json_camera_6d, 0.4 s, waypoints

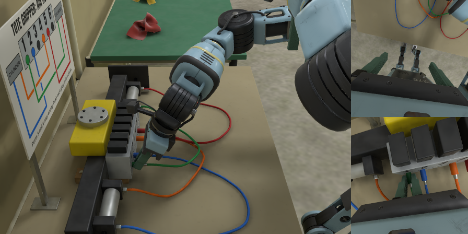R -93 115 984, -48 71 51, 2 -57 82, 12. L 244 -117 750, 2 82 57, 2 -57 82, 110. Camera 713, -2 -82 -57
{"right": {"position": [-0.093, 0.115, 0.984], "rotation": [-0.878, -0.403, -0.258, 0.021, -0.571, 0.821], "gripper": 0.012}, "left": {"position": [0.244, -0.117, 0.750], "rotation": [-1.000, 0.004, 0.022, 0.016, -0.571, 0.821], "gripper": 0.110}}

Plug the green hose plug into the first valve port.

{"right": {"position": [-0.090, 0.116, 0.983], "rotation": [-0.875, -0.407, -0.262, 0.019, -0.569, 0.822], "gripper": 0.028}, "left": {"position": [0.244, -0.117, 0.750], "rotation": [-1.000, 0.003, 0.022, 0.016, -0.571, 0.821], "gripper": 0.110}}
